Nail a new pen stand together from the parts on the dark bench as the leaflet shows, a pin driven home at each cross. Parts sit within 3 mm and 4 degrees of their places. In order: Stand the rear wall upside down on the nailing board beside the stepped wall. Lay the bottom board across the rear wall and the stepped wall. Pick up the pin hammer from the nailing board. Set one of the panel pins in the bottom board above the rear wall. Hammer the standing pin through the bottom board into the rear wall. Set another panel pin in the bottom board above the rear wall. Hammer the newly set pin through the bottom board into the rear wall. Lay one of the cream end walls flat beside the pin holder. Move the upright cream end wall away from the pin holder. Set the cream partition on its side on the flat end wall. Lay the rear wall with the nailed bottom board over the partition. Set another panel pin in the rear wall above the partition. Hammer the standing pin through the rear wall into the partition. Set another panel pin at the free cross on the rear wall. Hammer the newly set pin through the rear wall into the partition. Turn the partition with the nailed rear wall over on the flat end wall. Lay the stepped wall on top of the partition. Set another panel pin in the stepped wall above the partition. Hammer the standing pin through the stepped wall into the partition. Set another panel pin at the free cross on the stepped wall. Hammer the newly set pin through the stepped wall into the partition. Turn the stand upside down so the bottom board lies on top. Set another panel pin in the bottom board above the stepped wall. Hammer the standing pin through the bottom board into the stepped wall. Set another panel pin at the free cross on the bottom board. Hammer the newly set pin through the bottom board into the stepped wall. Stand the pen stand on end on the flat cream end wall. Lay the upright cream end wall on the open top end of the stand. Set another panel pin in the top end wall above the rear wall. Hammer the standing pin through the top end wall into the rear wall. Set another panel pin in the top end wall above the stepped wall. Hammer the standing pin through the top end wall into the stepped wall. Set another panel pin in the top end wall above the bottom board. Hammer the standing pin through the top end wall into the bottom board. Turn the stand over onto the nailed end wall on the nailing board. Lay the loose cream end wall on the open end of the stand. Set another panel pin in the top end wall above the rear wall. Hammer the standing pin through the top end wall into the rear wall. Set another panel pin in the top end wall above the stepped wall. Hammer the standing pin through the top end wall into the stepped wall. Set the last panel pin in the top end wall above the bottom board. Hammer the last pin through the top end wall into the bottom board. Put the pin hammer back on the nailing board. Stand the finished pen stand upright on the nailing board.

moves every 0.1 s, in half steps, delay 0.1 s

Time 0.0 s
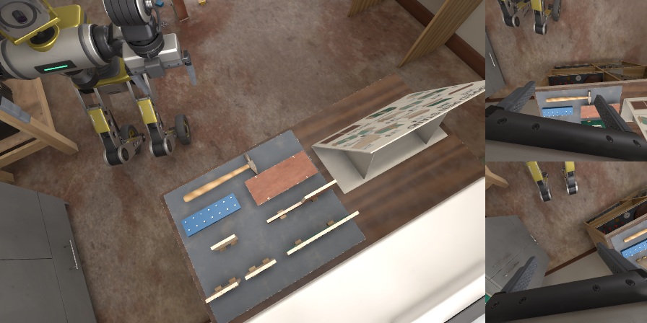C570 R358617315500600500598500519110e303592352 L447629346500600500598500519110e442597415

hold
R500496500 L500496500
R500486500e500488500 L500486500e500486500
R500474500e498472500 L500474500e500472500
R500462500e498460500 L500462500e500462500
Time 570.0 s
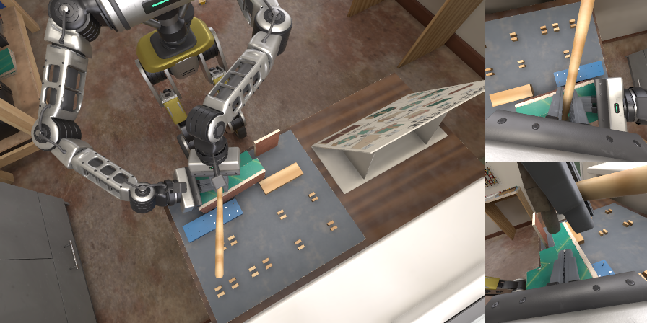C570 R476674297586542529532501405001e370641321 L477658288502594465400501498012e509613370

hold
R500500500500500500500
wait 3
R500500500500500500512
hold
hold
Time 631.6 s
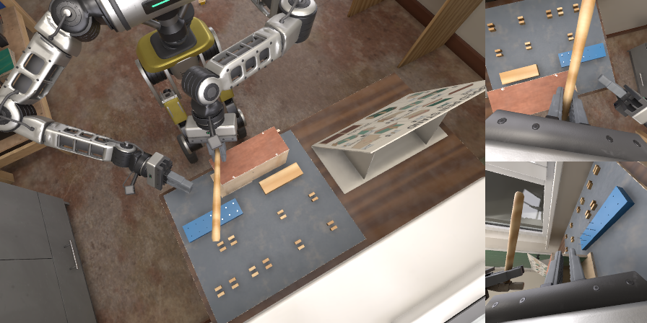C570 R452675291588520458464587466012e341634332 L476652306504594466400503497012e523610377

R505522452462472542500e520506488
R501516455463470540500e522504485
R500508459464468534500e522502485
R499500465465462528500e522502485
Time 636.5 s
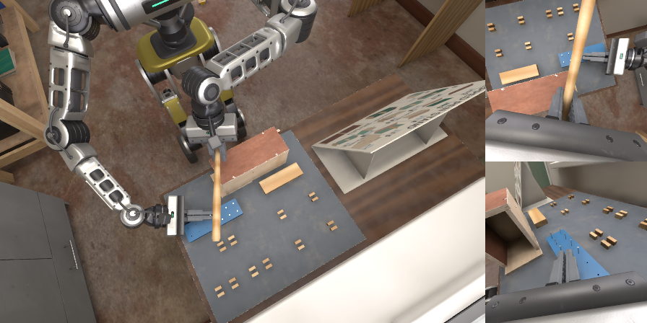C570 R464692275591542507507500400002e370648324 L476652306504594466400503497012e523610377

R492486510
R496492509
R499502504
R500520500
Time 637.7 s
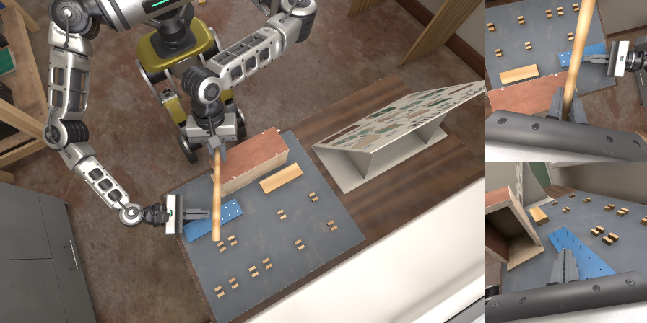C570 R463694277591542507508500400001e369649325 L476652307504594466400503497012e523610377

hold
hold
R500486502500500502490
R500462502
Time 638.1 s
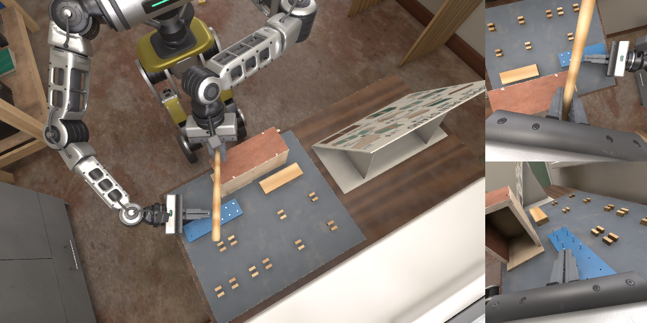C570 R463694277591542507508500400001e369649325 L476652307504594466400503497012e523610377

R502432500500498500500
R500420500500494502500
R501406506500492502500
R502398518500490500500
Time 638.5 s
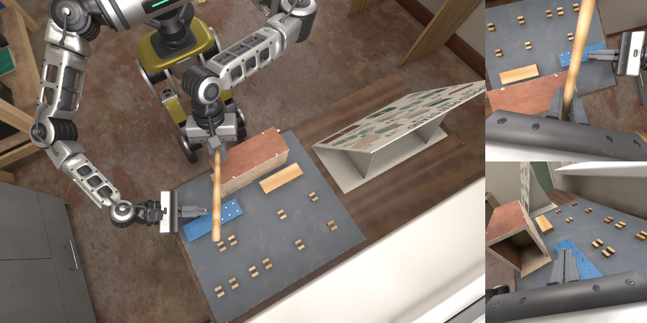C570 R463679277590543509510500401001e365643323 L476652306504594466400503497012e523610377

R503414546500486500500
R505442575500484500500
R508474590500484500500
R507494593500486498500
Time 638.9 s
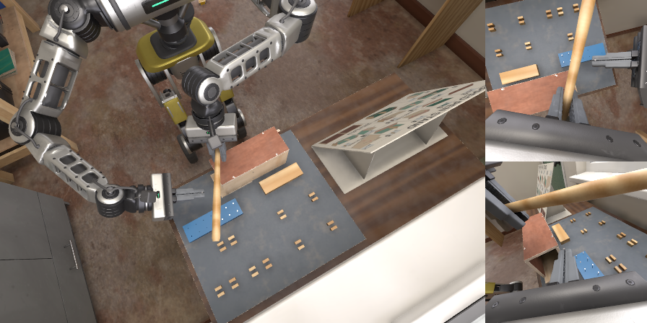C570 R464663288589543518520500402001e359636322 L476652306504594466400503497012e523610377

R509506594500486498500
R508506590500488500500e479494508
R505506576502490500500
R503502556500492500500
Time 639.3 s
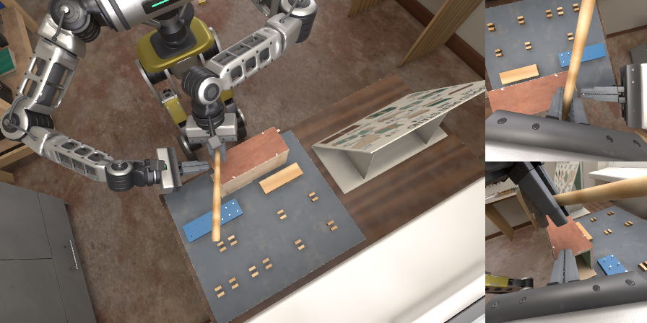C570 R466664308587543526529500404001e354635325 L476652306504594466400503497012e523610377

R502504532500494500500
hold
hold
hold
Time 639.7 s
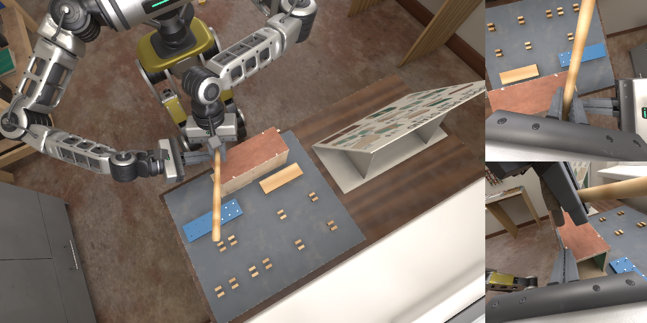C570 R466665314586542529532500405001e353635325 L476652306504594466400503497012e523610377

hold
R518502507501500496500 L502498502
R537506513502500491500 L503498504
R542512514504500491500
R533514512503500493500
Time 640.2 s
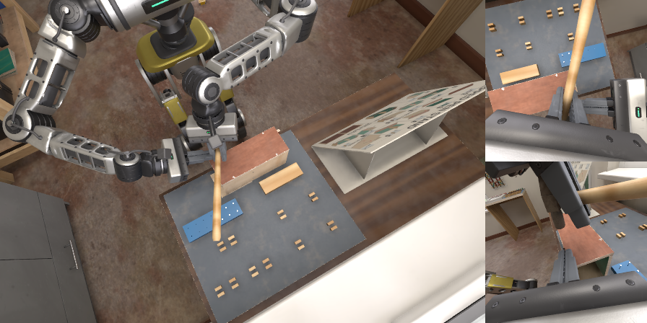C570 R470665315587539529532500405001e355637325 L476652307504594466400503497012e523610377

R518512507501500496500
R507510503
R500506500
L500500502
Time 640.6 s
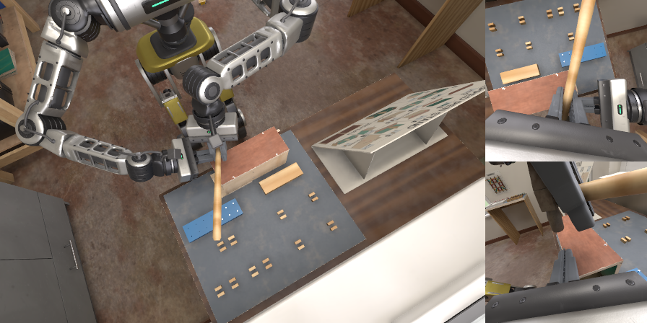C570 R475667316589536530532500405001e358641325 L476652307504594466400503497012e524610377

hold
hold
hold
L502564498
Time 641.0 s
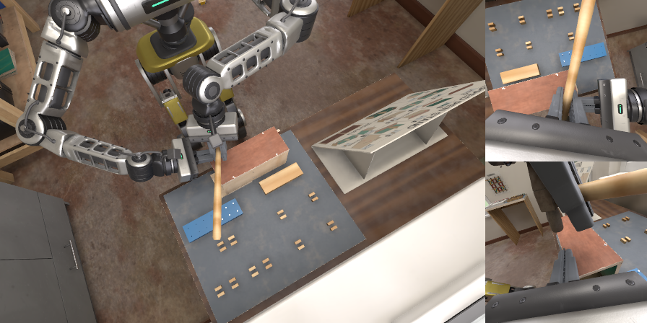C570 R475668316589536530532500405001e358641325 L476652307504594466400503497012e524610378

L504610497
L498532500
L494448501
L499496496
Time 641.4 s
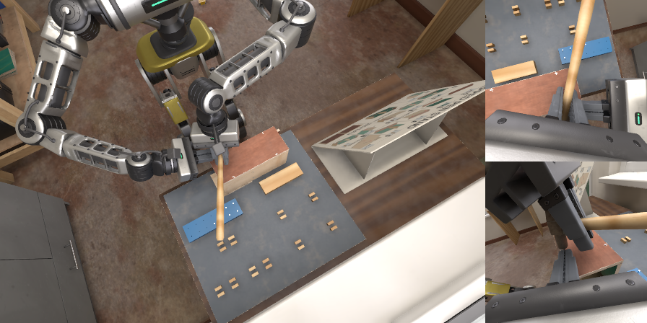C570 R475668316589535529532500405001e358641325 L476660307503594466400503497012e524615378

L506572499
L504524499
L496440501
L495444497
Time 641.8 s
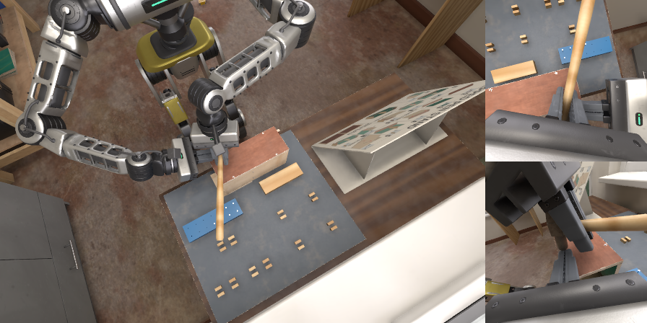C570 R475667316589536529532500405001e358641325 L476660307503594467400503497012e524615378

L498492500
L504536499
L504538497
L500528500
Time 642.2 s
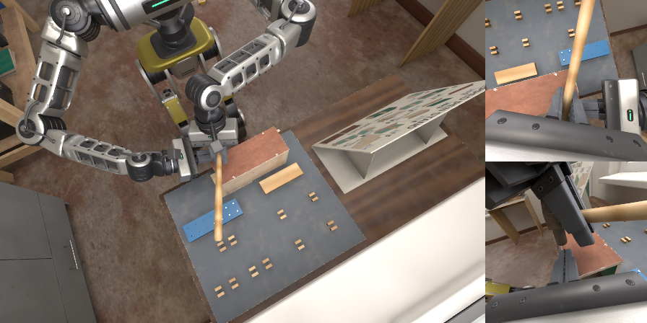C570 R475667316589535530532500405001e358641325 L476660307504594466400503497012e524613377

L500520500
hold
hold
hold
hold
